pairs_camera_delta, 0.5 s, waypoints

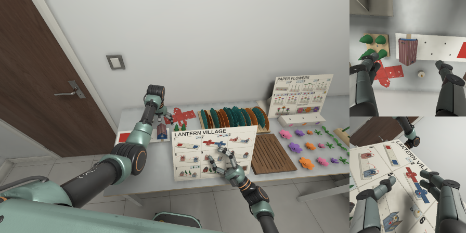R 197 182 642, -66 -70 27, 56 -69 -45, 50, tips 0 -34 146, 12 33 147, -12 33 146. L -85 38 811, 1 64 77, -100 7 -5, 121, tips 0 70 146, 12 -68 147, -12 -68 147. Base. Camera 795, 0 -64 -77

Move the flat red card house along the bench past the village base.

R: position x=+0 y=+0 z=+0 rotation rx=-0.5 ry=+0.0 rz=+0.0 thumb thumb_x=+0 thumb_y=+1 thumb_z=+0 index index_x=+0 index_y=-1 index_z=+0 middle middle_x=+0 middle_y=-1 middle_z=+0 | L: position x=+0 y=-2 z=-2 rotation rx=-0.3 ry=-0.4 rz=+0.2 grip=-34 thumb thumb_x=+0 thumb_y=-15 thumb_z=+0 index index_x=+0 index_y=+21 index_z=+0 middle middle_x=+0 middle_y=+21 middle_z=+0 | base forward=+1 left=+0 turn_left=+0.0
